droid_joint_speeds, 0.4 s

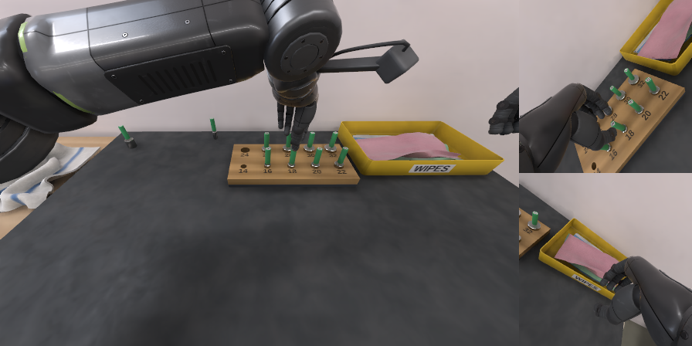R joints 138 73 -74 98 -94 98 -154, 521 -418 158, 0 0 -100, 100 -5 0, 31, tips 15 24 124, 21 70 125, 4 70 125, -13 71 122, -28 72 109. L joints 137 10 -87 86 80 -78 60, 589 -82 107, 6 0 -100, -94 34 -6, 24, tips 16 -27 124, 21 -66 126, 4 -67 125, -13 -66 121, -28 -69 109. Torso joints 73. Base. Head 0 22. Camera 274 -2 305, 73 0 -68, 0 -100 0

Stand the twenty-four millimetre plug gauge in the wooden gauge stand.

[0.00, 0.00, 0.00, 0.00, 0.00, 0.00, 0.00, 0.68, 0.000, 0.000, 0.000, 0.000, 0.000, 0.000, 0.000, 0.000, 0.000, 0.000, 0.000, 0.000, 0.000, 0.000, 0.000, -0.02, 0.19, 0.05, -0.01, 0.10, -0.07, -0.14, 0.75, 0.000, 0.000, 0.000, 0.000, 0.000, 0.000, 0.000, 0.000, 0.000, 0.000, 0.000, 0.000, 0.000, 0.000, 0.000, 0.000, 0.000, 0.000, 0.000, 0.00, 0.00]
